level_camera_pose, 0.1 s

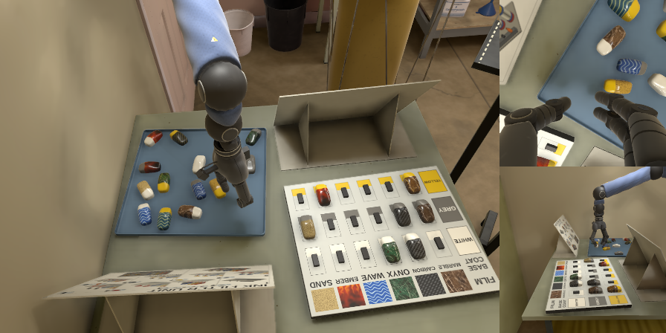R -87 805 542, 0 100 2, -49 -2 87, 40, tips 0 -32 176, 15 30 178, -15 30 178. Base. Camera 886, -5 79 61, 100 6 0
R478701385500600502451498587040t500500500i500500500m500500500 B500500500

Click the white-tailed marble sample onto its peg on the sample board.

R465702384500600502473498596040i500501500
